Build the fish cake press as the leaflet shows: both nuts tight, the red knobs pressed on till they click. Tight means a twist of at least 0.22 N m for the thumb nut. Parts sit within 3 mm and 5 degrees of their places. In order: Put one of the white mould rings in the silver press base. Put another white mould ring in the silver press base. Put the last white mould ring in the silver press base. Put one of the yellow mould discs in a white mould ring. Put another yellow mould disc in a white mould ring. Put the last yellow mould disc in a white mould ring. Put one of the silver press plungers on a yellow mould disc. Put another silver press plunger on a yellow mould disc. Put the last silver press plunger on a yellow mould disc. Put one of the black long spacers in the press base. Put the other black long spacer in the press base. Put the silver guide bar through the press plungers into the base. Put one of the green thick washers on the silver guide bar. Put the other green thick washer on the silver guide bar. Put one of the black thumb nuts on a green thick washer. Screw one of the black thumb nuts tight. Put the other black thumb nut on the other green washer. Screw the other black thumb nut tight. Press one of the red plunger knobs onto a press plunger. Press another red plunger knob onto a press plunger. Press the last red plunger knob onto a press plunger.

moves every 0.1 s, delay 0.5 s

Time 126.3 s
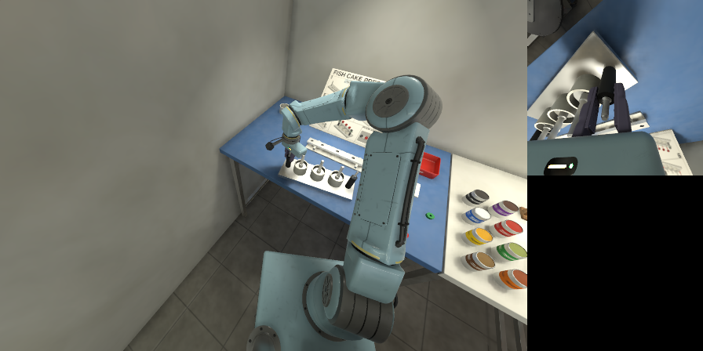C553 R524643383500600498439502579021e566549328

R499477498
R500476498
R500477498
R500477498
R500477498
R500477498
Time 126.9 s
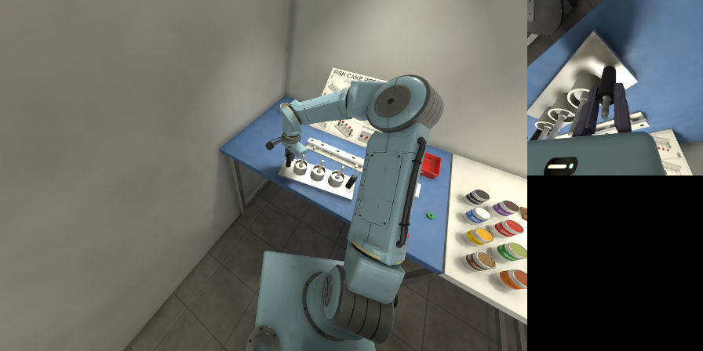C553 R524639383500600498439502579021e566547326

R501477499
R501477499
R500478500e501494493
R500481500
R500489500
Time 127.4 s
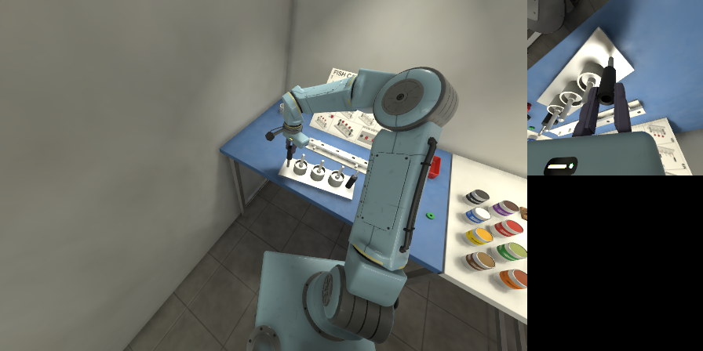C553 R524627383501600498439502579021e565542321

hold
R500499500
hold
hold
hold
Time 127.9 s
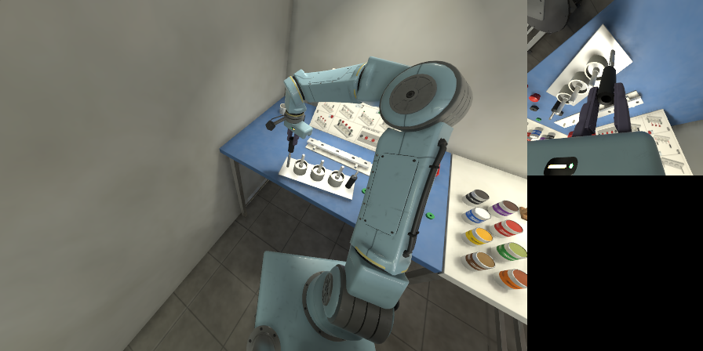C552 R525616383501600497439502579021e565540318

R499506500500500501500
R498511500
R499513501500500501500
R500513500
R500518500
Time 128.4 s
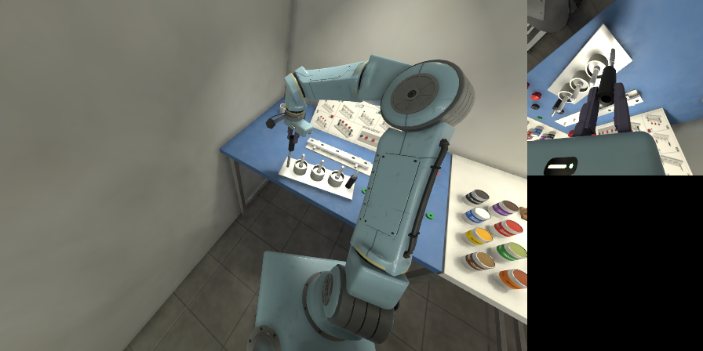C552 R524616383501600497439502579021e565539318

R500523500
R500526501
R500527500e504512512
R500527500
R500526500
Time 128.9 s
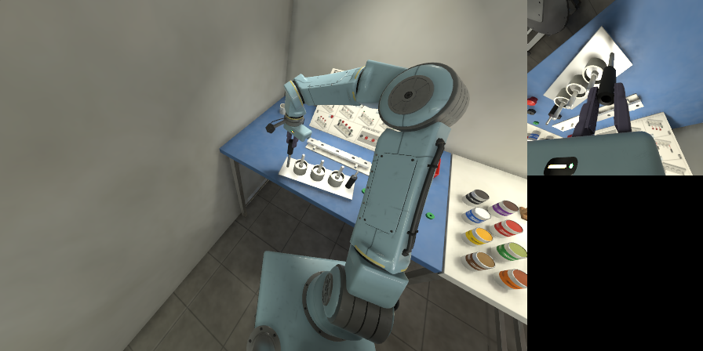C552 R524623383499600497439502579021e565542321

R500525500
R500521500
R500513499
hold
hold
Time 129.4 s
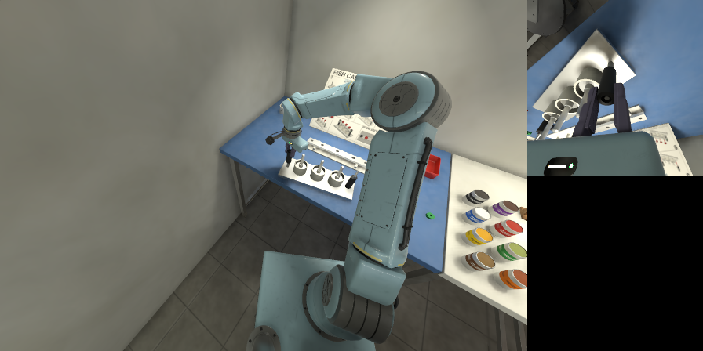C552 R524639384500600497439502579021e566547327

R500501499500500500510
R500501499500500500508
R500500500
hold
hold
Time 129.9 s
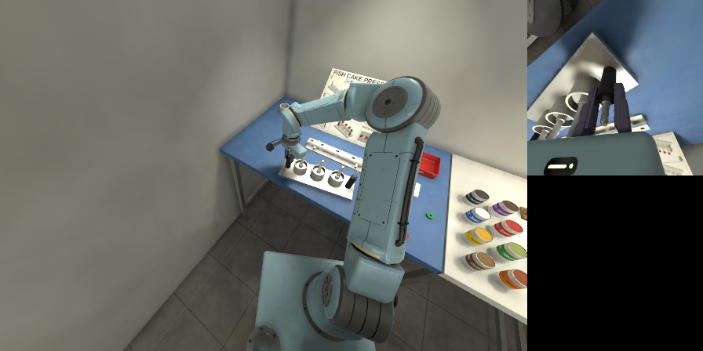C552 R524643384499600497439502579021e567550329

R499499501
R499496501
R499483501
R500469501
R501456500e501484484
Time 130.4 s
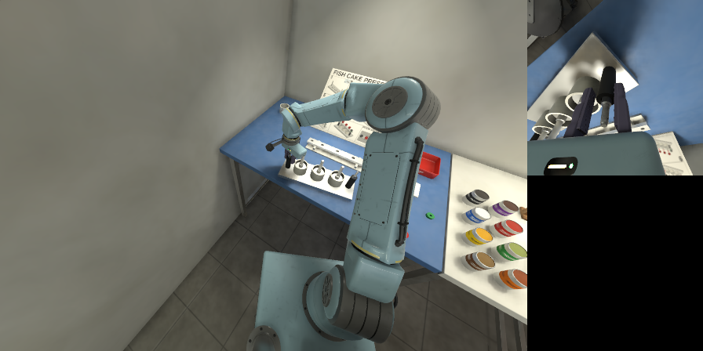C552 R524644383499600497439502579029e567550329

R504452501500502500515e501484483
R518465506500510500500e504489487
R532484512500518500500e509497493
R544503517500523500500e514504500
R547515518500526500500e516509505
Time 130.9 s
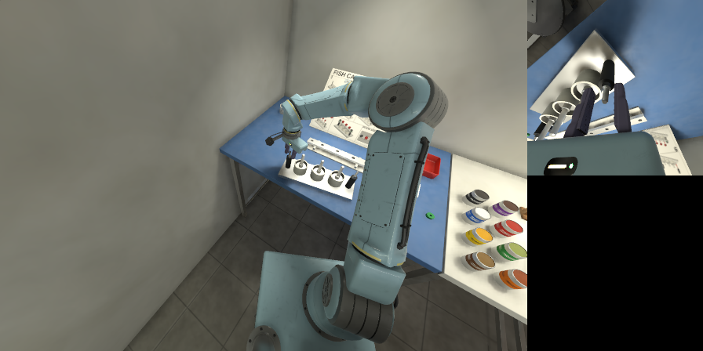C553 R524631384499600497439502579029e566545324

R548521518500526500500e517512508
R549522518500526499500e517514509
R548520517500526499500
R548521518501527500500
R549521518501527500500
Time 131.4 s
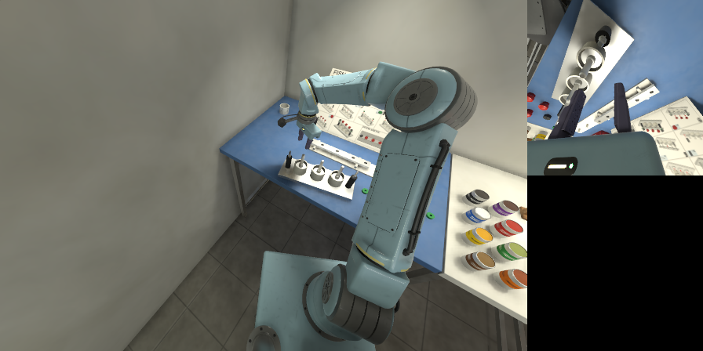C552 R544626392499600498474501597044e572544322

R549521518500526499500
R548520518500526499500
R546521517500525499500e516525512
R537520513501520499500
R526518509501514500500
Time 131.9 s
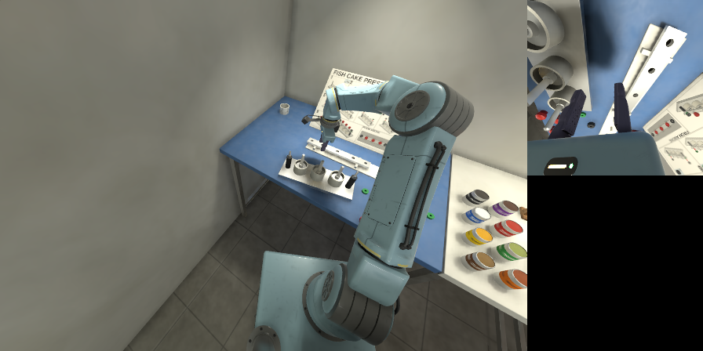C552 R568636401499600499519501598044e580553327

R512510504500507500500
hold
hold
R500500500
R501502500
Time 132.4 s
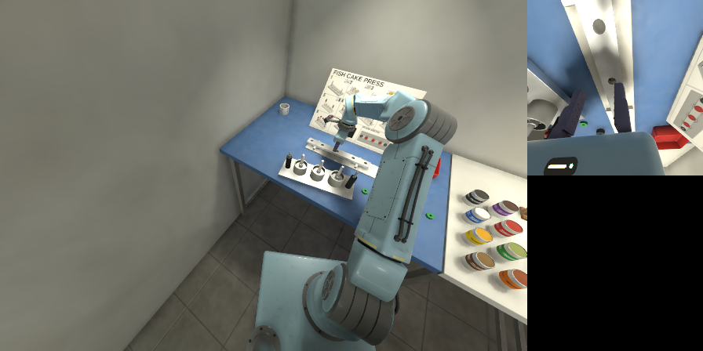C552 R589647409500600500557500582044e587565333

R502509500
R504517500
R503521500
R500519499
R499511500501499500500
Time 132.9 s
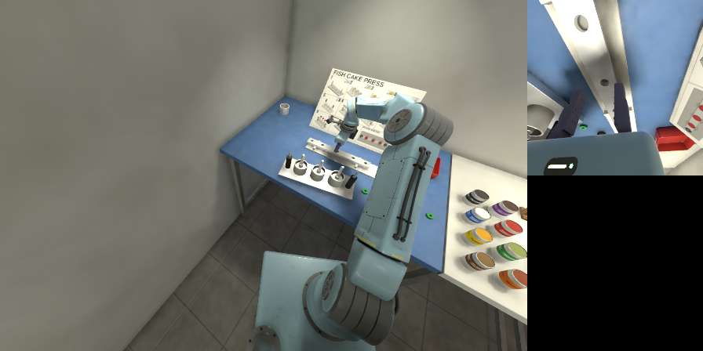C552 R590648409500600500557500582044e587566334

R499504500
hold
hold
R500500500500500500460
R500500500500500500460
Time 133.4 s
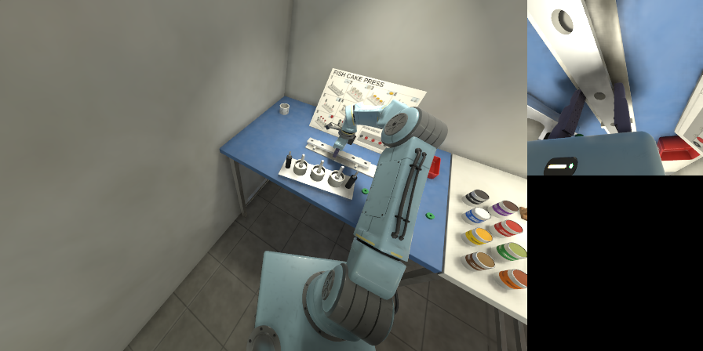C553 R590656409500600500557500582044e588570336

R500500500500500500460
R500500500500500500463
hold
hold
hold
hold
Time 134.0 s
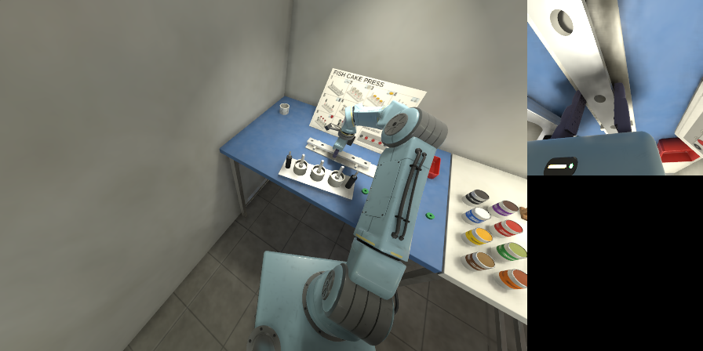C552 R590656409500600500556500583036e589570336

R496489495
R490478488500499500500
R483469480500497500500
R478467475500496500500e493466477
R475467472500495500500e492465474
R473468470499495500500e489466474
R473469470499495500500
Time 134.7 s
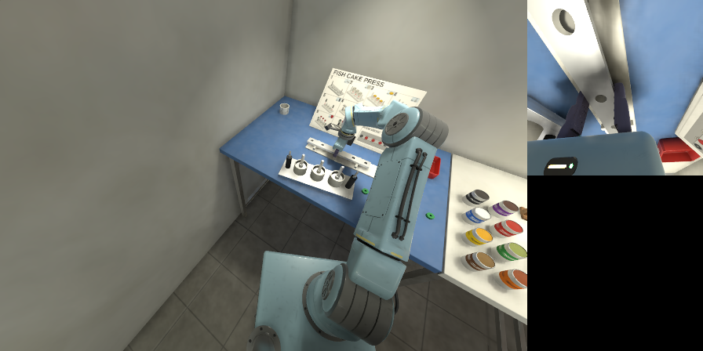C553 R589654407500600501556499583036e587565333

R473470470499495500500
R474470469500495500500
R473471469500495500500
R472477468499495500500
R473487470499495500500
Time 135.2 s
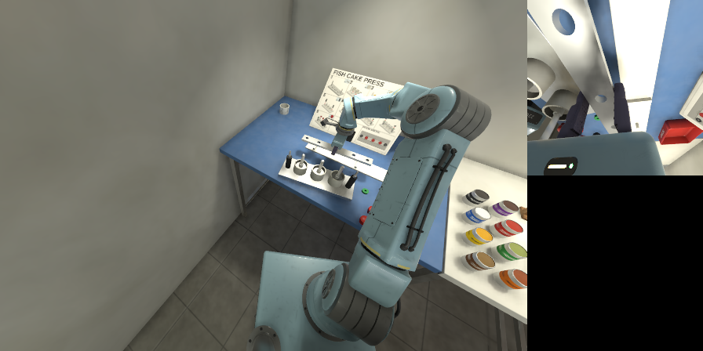C553 R577637393500600501549499587036e582546319

R482503479e495492489
R492515490500499501500
R499513498
R499504499
R499499500
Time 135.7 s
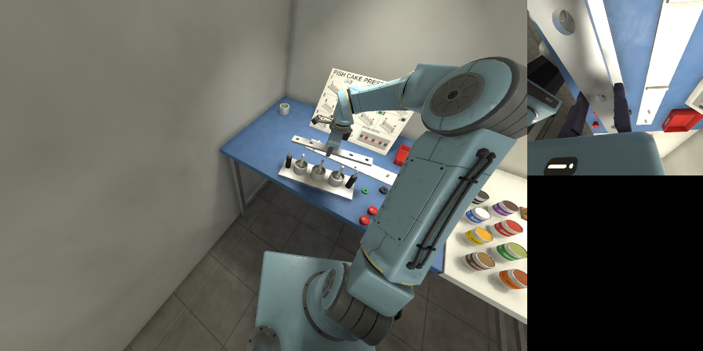C552 R562624376501600500541499591036e573532304

hold
hold
hold
R499505500
R499511500
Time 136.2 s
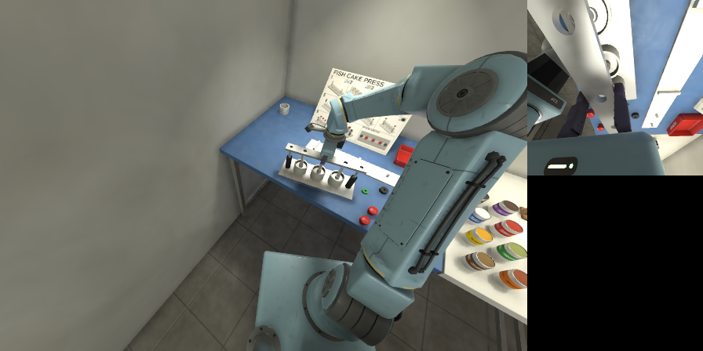C552 R559628372500600501539499592036e574532305

R499513500499500500500
R500512499
R500512499
R500513500
R500514500
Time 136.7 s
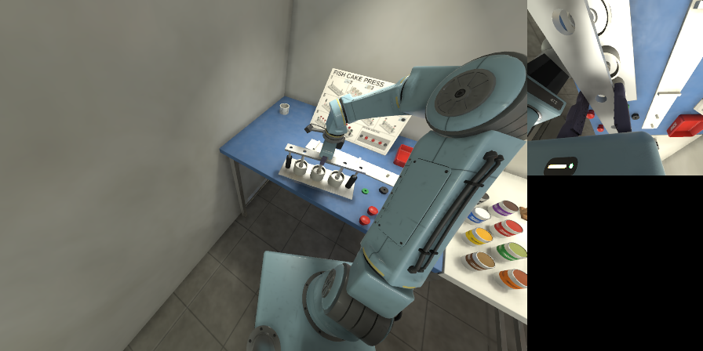C553 R559630372500600501539499592036e574533306

R500514500
R500508499
hold
hold
hold
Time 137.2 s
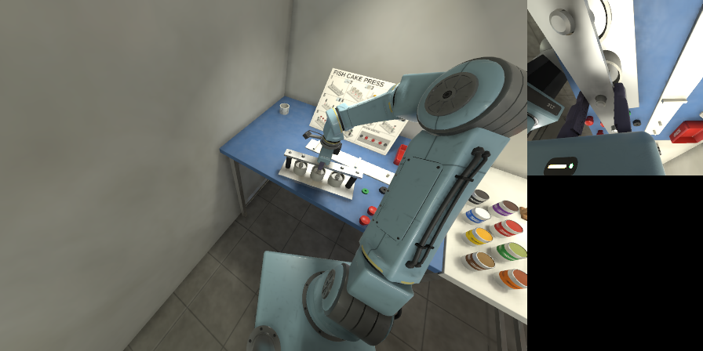C553 R559639372500600500539500592036e575536310

R499501499500499500510
R499501499500499500509
hold
R499500499500499501500
hold
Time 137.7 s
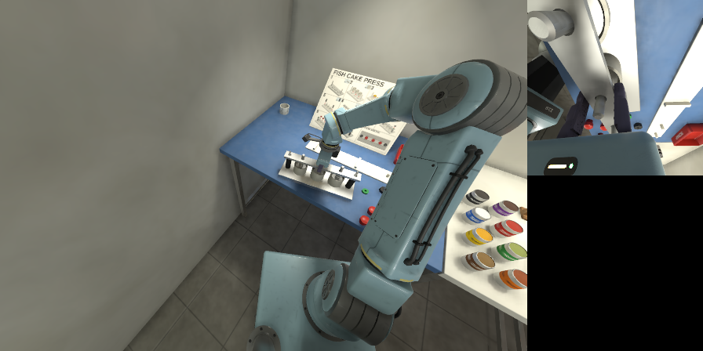C553 R559640372501600500540500592036e575537311

R500499500
R500495501
R501484501
R501472500e500490485
R504460498
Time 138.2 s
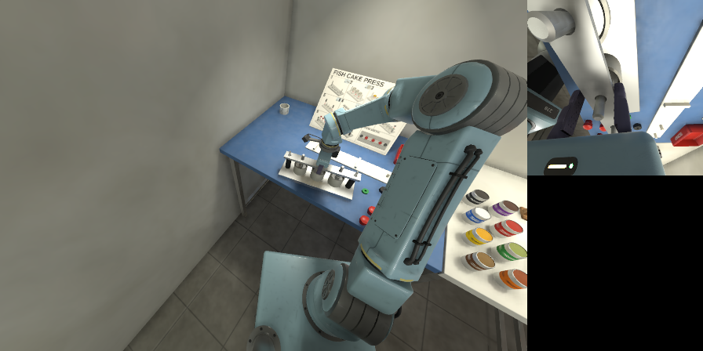C552 R559640372500600500539500592045e575537311

R511455496500500500490
R524464491501501501500
R536476487501502502500
R545493484501502502500
R547505483501502502500e520499484
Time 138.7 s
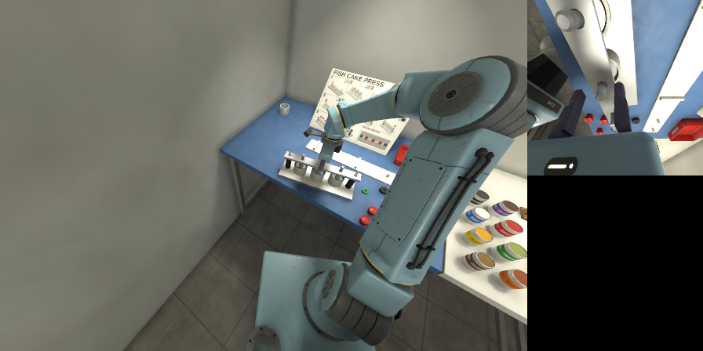C552 R560626372500600500539500592043e574533305

R548511482501502503500
R548513482501502503500
R546516482501502502500
R544520484501501502500
R537528486501501502500
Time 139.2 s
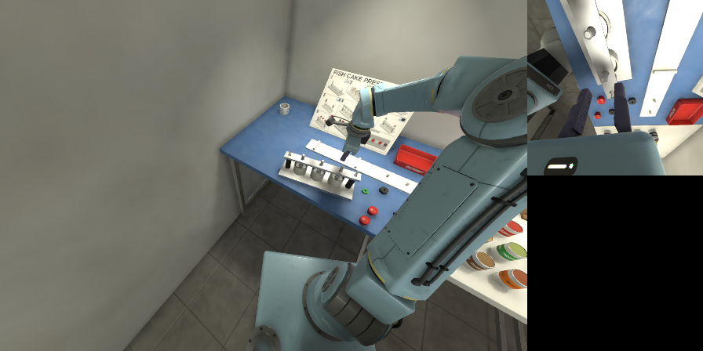C552 R581620364496600502542500591035e579528293

R530537489e529516504
R518544493500501500500e527520510
R509547497
R503540499500501500500
R500529500
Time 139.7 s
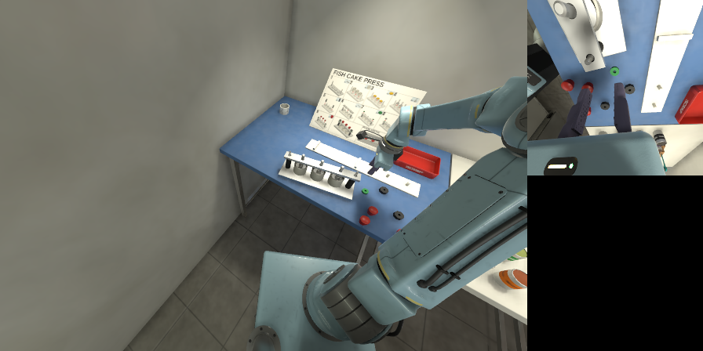C552 R603630356492600504544500590035e592532290

R499516499
hold
R500500500
hold
hold
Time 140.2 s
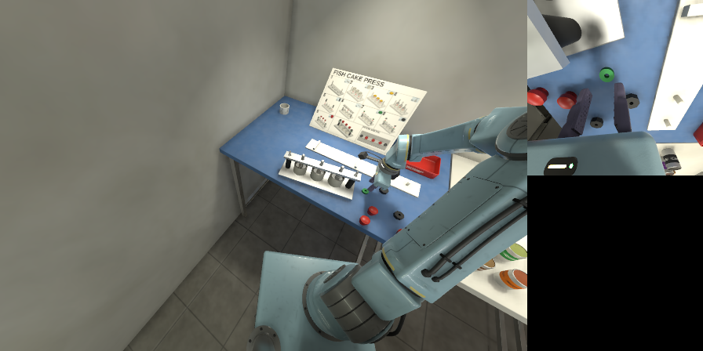C552 R608651354491600504545500589035e602542297

hold
R500507500501500501500
R500514500
R500517500
R499514500
R499508499
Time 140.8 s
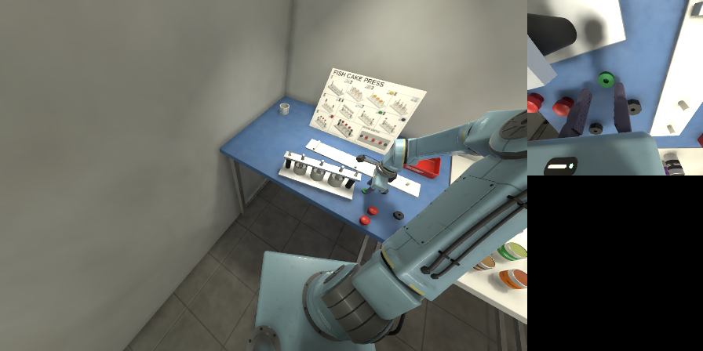C552 R608652354491600504545500589035e603542297

hold
R500500500
R501500500500500500465
hold
R500500500
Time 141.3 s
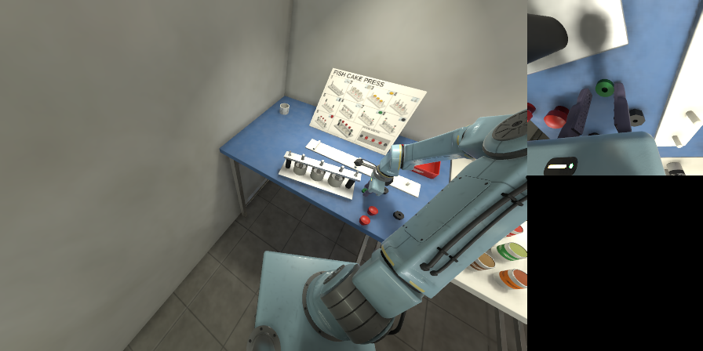C553 R608659354491599505545500589035e605546300

hold
hold
hold
R500486500
R500470500
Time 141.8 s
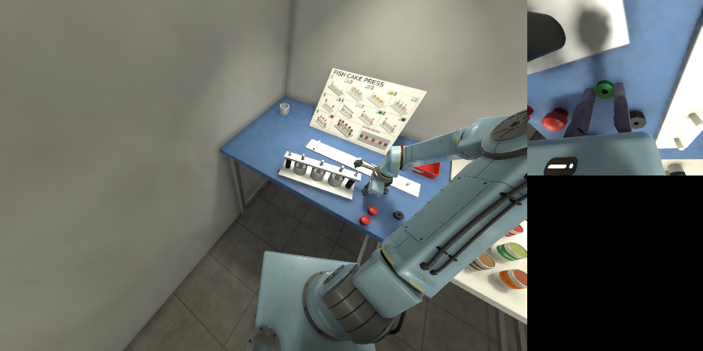C552 R608659354491599505545500589025e605546300

R499457500e488479479
R496452501500498500500e485478478
R490451502500496500500e480478480
R480454503500494500500e476480484
R469463505500490500500e476484490
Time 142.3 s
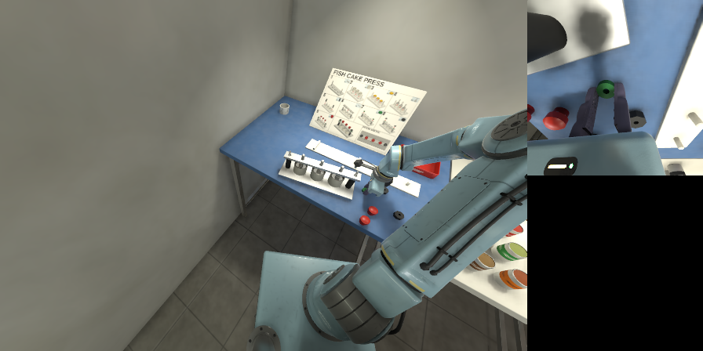C553 R608655354491599505545500589024e603542297

R461473507500487500500e479488496
R466488507499489500500
R477500504500492500500
R490505502
hold
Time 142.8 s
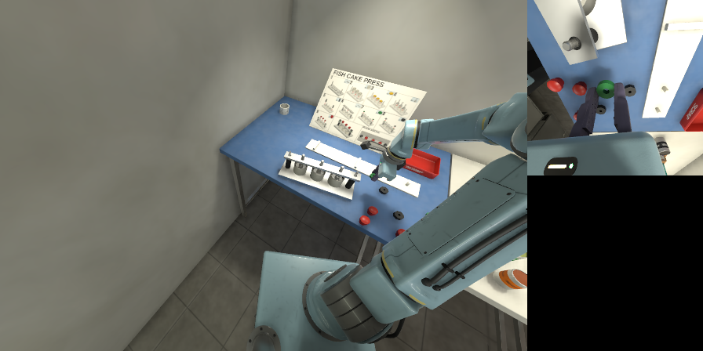C552 R601630355491599505539499592024e592531288

R500500500
hold
R500501500
R499506500499500501500
R498511500
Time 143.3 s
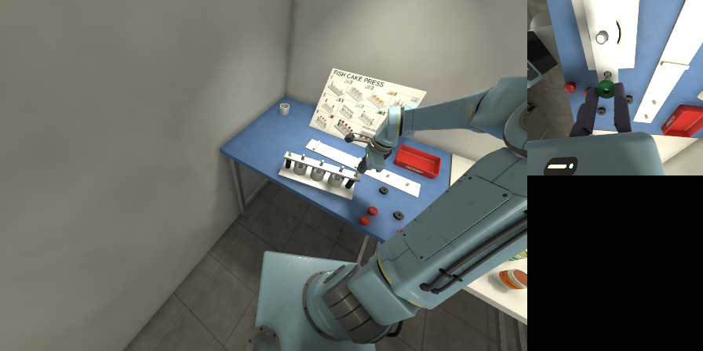C552 R589626357490599503525499597024e588530289

R499512500499500500500
R500510500
R500513500
R500516500
R500512500
hold
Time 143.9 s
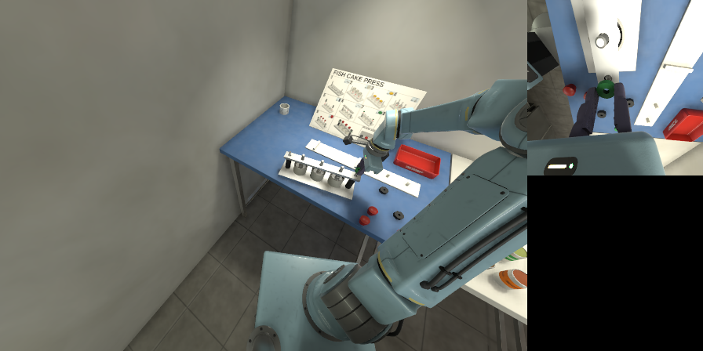C552 R588631357489599502525501597024e589531291

hold
hold
R500501500500500500510
R500501500500500500509
hold
